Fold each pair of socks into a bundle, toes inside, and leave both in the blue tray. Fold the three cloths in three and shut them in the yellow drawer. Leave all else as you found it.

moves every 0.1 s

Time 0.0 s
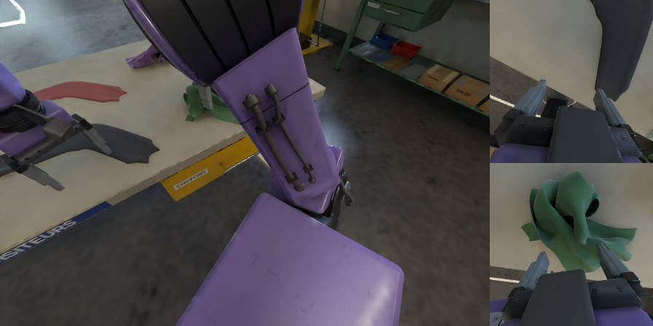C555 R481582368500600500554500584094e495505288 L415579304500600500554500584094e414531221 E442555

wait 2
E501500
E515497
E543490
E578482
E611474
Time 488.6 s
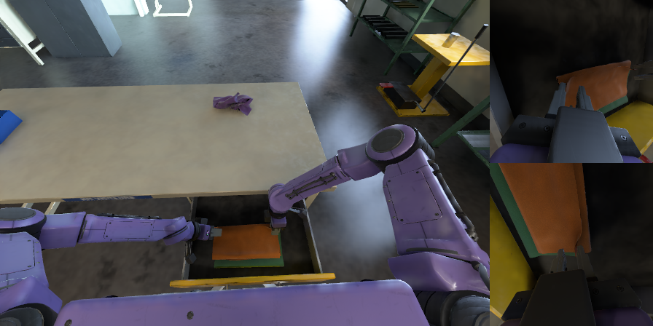C554 R530694305501598479496521598024e578572310 L471694303548585521587456476024e383593275 E497554

R500499504 L498499503
R500497511 L494497508500499500500
R500489516502500500500 L490488512501499500500
R500476517504500500500 L489474514
R500463513506500500500e510469497 L491461512502501498500e486472493
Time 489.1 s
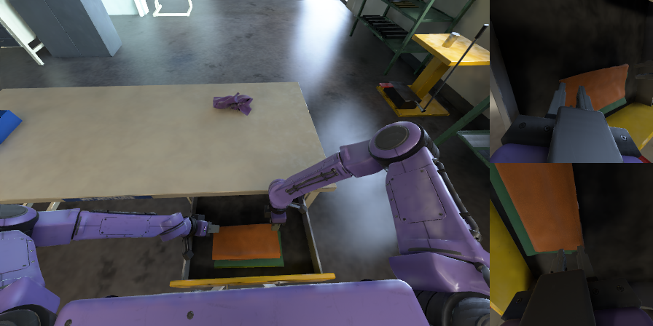C554 R530690310501598481496519598024e579570310 L469689307548585522587456477024e382590275 E497554

R500454507508500500500e512461494 L494453508504502495500e482471486
R500450503509500500500 L496450505506503492500
R500448500509500500500 L498449503507503491500
R500447500509500500500 L499448503507503490500
R500447500508500500500e512456484 L499448503507504489500
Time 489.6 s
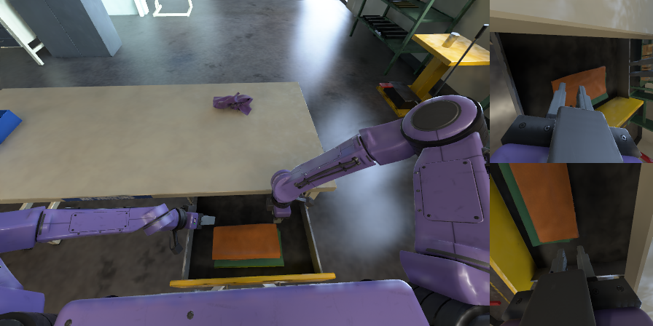C554 R530672311501600492496508600024e583553307 L467672309556579526582451471024e375578268 E497554

R500447502508500501500e514458481 L499448504508504488500
R500447504509500501500e515461479 L498448504508505488500
R499449507509500500500e513463479 L499449504508505487500
R499453509508500500500 L497452505508504488500
R500459509507500500500 L495458506507503490500
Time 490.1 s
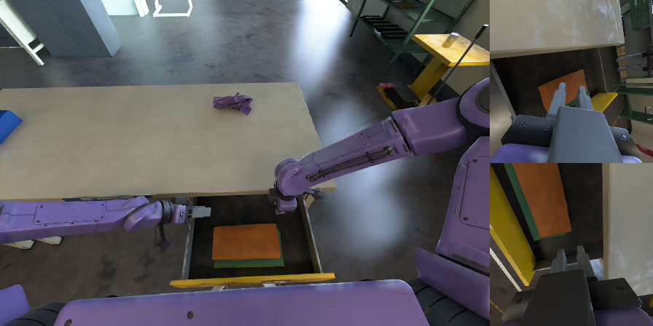C554 R529651313500600504496496600024e588538299 L467651310571565529570441460024e372563263 E497554

R500467508505500500500 L494466506505502492500
R500477506504500500500 L494476504503501494500
R500486504 L496487502502501497500
hold
hold
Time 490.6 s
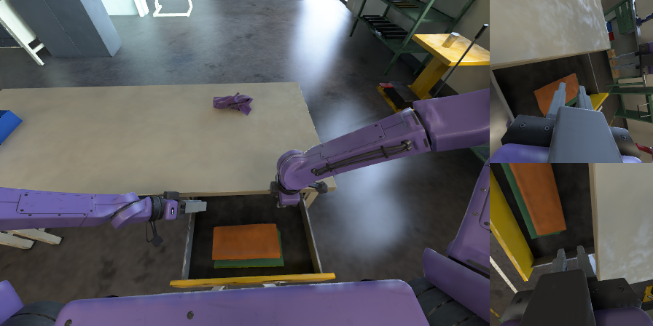C554 R529643315500600509496491600024e590533295 L465643311575559531566439456024e376548265 E497554

hold
hold
B501500501
B507500510
B518500527
R498501502 B531501546
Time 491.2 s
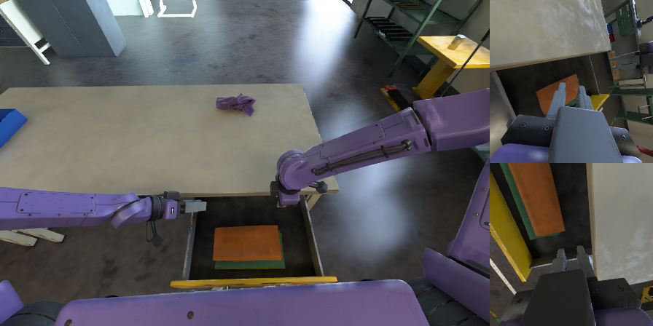C554 R529643316499600509496491599024e590533296 L465643312575559531566440456024e376548267 E497554

L498501503 B541502559
B546503566
B545503564
B540502556
B530501541
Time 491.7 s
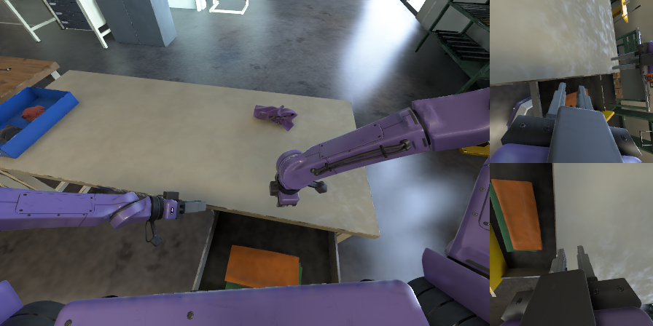C555 R529644315500600508496492600024e589532297 L465643311575559531566439456024e376548264 E497554

R501499497 L501499498 B516501523
hold
R502499496
hold
hold
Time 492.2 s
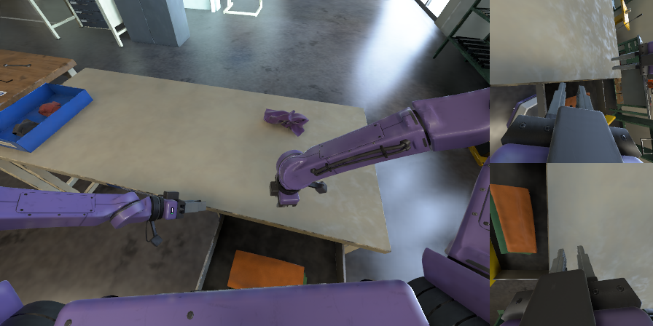C554 R529643315500600509496491600024e590533295 L465643312575559531566439456024e376548266 E497554

L500501502
hold
hold
R501499499
hold
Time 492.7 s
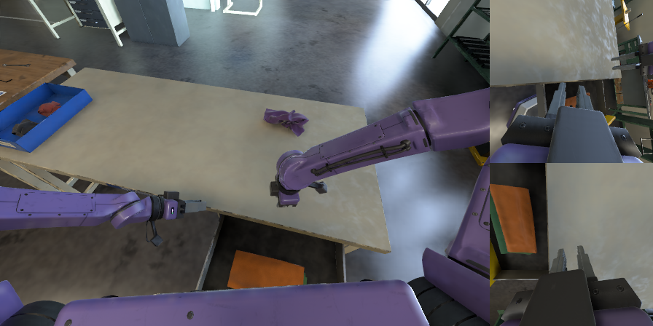C554 R529643315500600509496491600024e590533295 L465643311575559531566439456024e376548266 E497554

hold
R501500502500501500512
R506499510501503501500
R513497521502507503500
R523495538503512505500
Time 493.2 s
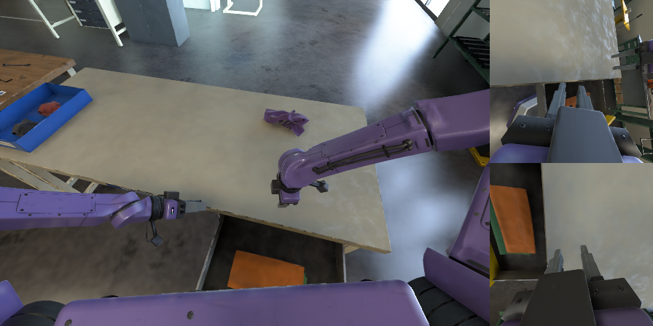C554 R530643316499600509498491600036e592533294 L465643311575559531566439456024e376548265 E497554

R531495551503517507500e532513488
R536495560504520509500e532517488
R537496563504521509500e530518489
R536497562505522509500e523517492
R534498561505522509500e517517496
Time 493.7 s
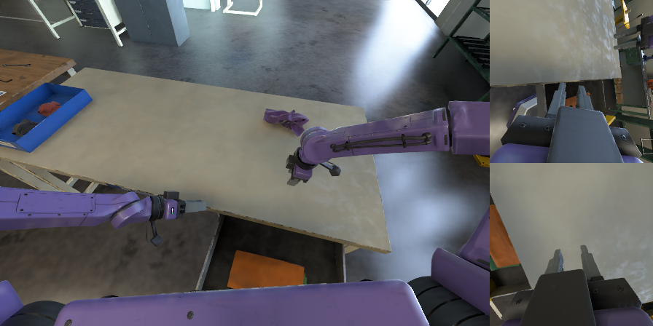C554 R541641336492599514521488597036e602538290 L465643311575559531566439456024e376548265 E497554

R532499559505522509500e513516499
R530499557505522510500e510517501
R528501554505522510500e508517502
R526502551505521511500
R524504549505521512500
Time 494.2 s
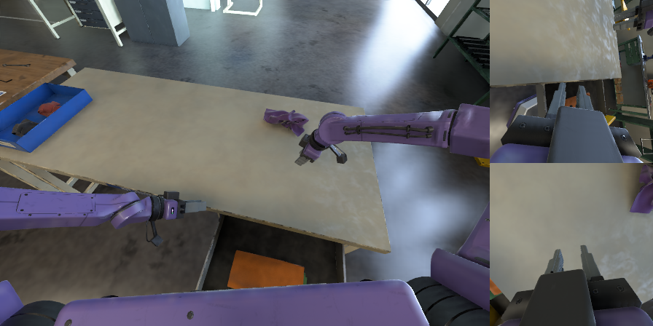C554 R554641360484596524552487584036e607545290 L465643311575559531566439456024e376548265 E497554

R523507547505521512500
R521510547505521512500
R519512547505521512500
R517513548506521512500
R514515549506520512500
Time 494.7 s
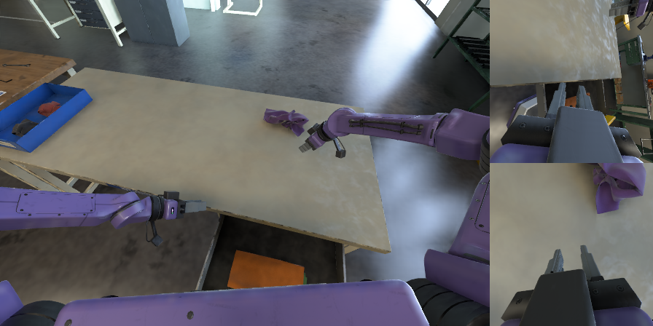C554 R562645376478592533573492568036e606553294 L465643311575559531566439456024e376548265 E497554

R510517550505517510500
R507519549503513508500
R504519543502509506500
R501517535501506504500
R499512522
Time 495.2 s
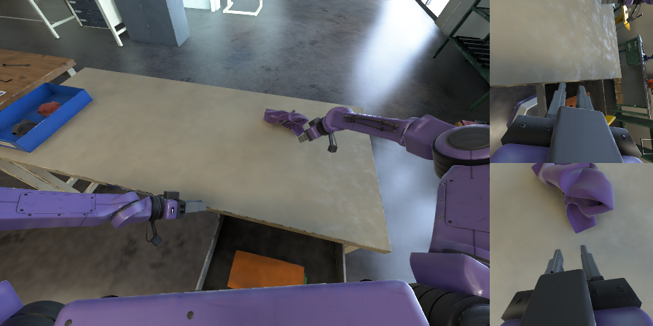C554 R566652395475587542585499552036e599564301 L465643311575559531566439456024e376548265 E497554

hold
hold
hold
hold
hold
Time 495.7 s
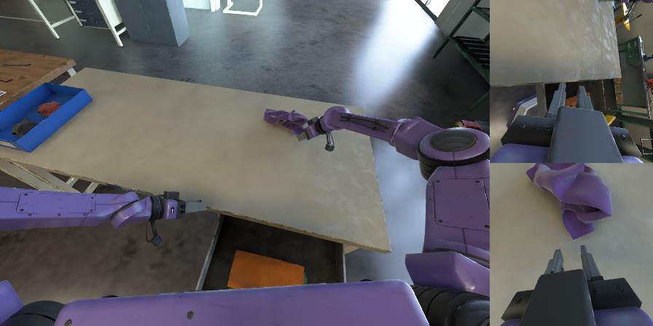C554 R566653398475587543586500551036e597567302 L465643311575559531566439456024e376548265 E497554

R496499511501500501500
R492498521502500501500
R488498528503500502500
R487500528
R488506525502500501500
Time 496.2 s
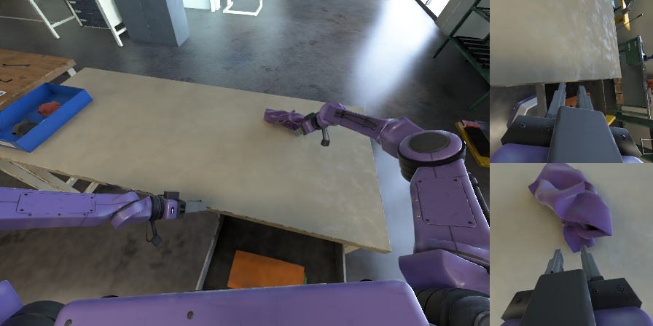C554 R562653406473585545586500551036e592572305 L465643311575559531566439456024e376548265 E497554

R490512520
R493512512
R496509507
hold
hold
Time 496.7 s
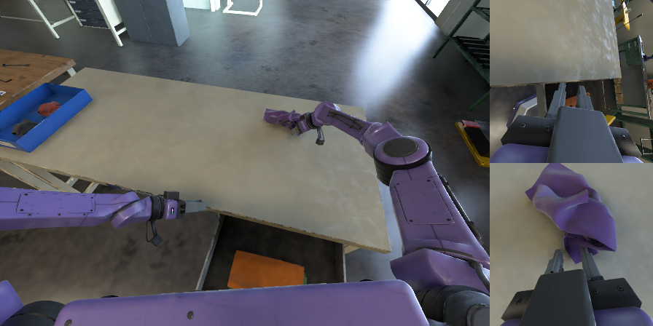C554 R560657410473585545586500551036e584578308 L465643311575559531566439456024e376548265 E497554

hold
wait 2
R500503501501500500500
R499505503
R498507503
R497507504
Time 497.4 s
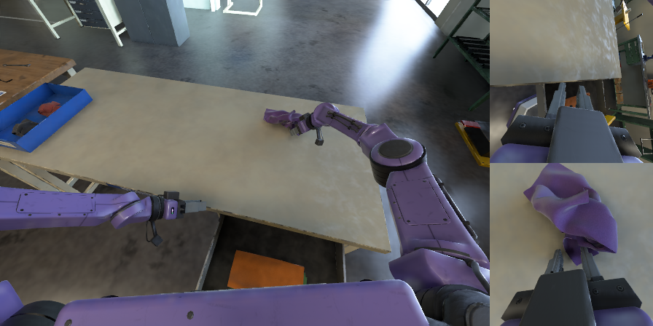C554 R560658411473585546586500551036e582580308 L465643311575559531566439456024e376548265 E497554

R498507503
R498505502
R499504501
hold
R500503500
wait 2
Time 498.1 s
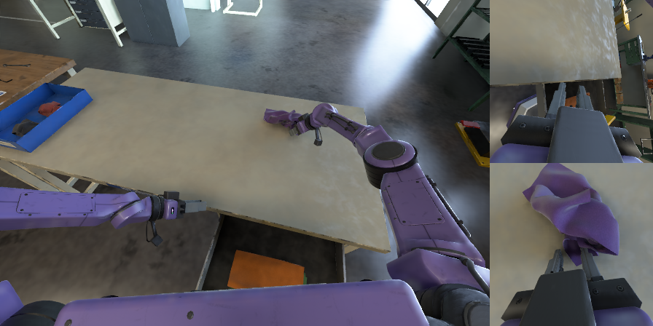C554 R560659412473584547586499551036e580582309 L465643312575559531566439456024e376548266 E497554

hold
R500503500499500501464
R501503501
R502503502
R504503502500500500500
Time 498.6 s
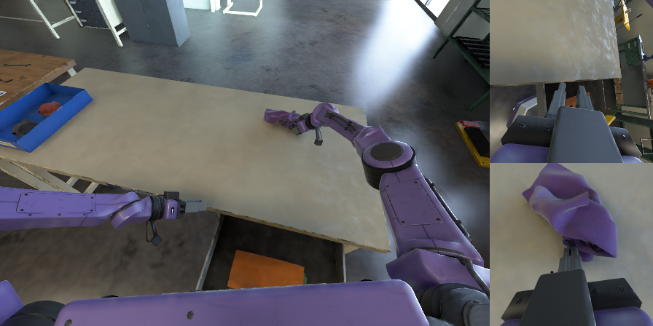C554 R560659413473584546586500551002e579583309 L465643312575559531566439456024e376548266 E497554

R506504503
R506504503
R506504503
R505504503
R505504502
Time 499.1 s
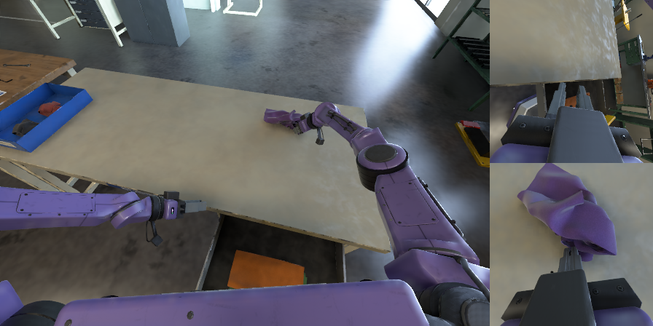C554 R562659414473584547586500551002e577585309 L465643312575559531566439456024e376548266 E497554

hold
hold
hold
R501504500
hold
hold
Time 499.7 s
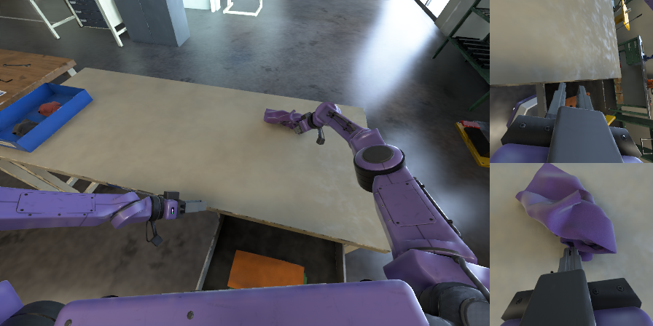C554 R562659414473584547586500551002e576586309 L465643312575559531566439456024e376548266 E497554

hold
R502496498499500499500 L501499501501501500510
R504487495498500499500 L501498501503503501500
R506472491496500499500 L501495501505505501500
R507458487495499498500 L501493500507507502500
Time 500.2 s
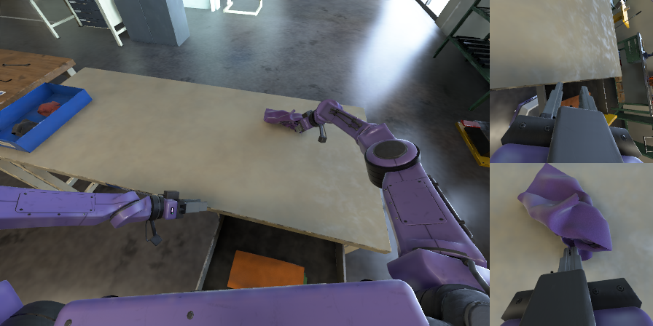C554 R563654412474585545586500551002e580581308 L465642311575559530565441452034e376547265 E497554

R506450482495497497500 L500491499508507502500
R503447480495495495500 L500491499509508502500
R500446478495493494500 L500491499509508501500
R496446478495492493500 L501491500509508501500
R493446477495491493500 L501491500509508502500
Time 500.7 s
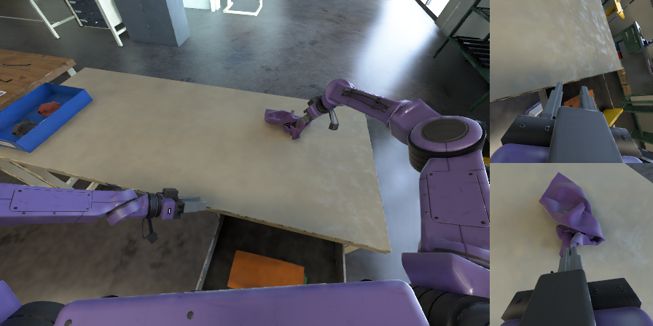C554 R564634405477589538582497557002e590563305 L465639311577557529561449439034e378544265 E497554

R491446477495491492500e510464489 L501491500509508502500
R489447476495491492500 L501490501509509502500
R489448475495490492500 L501490501509509502500
R488449475495490493500 L501490501509509502500
R487450474495489493500 L502491501509508502500
